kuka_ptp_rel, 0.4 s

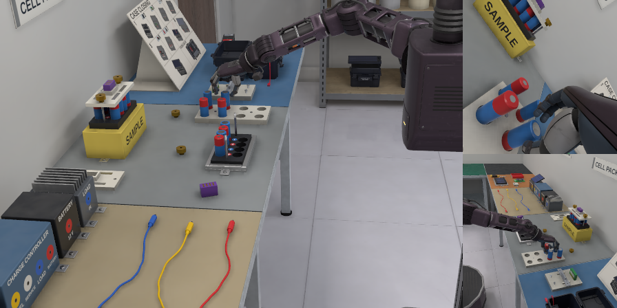R joints 97 64 -122 72 58 -21 35, 613 -462 850, 25 -24 -94, 97 3 25, 35, tips 13 16 104, 20 63 106, 5 63 105, -8 33 55, -18 32 50. Torso joints 578. Base. Camera 242 1275 1562, 18 -87 -46, -98 -18 -5

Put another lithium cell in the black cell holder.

PTP_REL {A1 -1.24, A2 -0.27, A3 0.45, A4 -0.62, A5 -0.97, A6 0.66, A7 0.93}
GRIP(35.1)
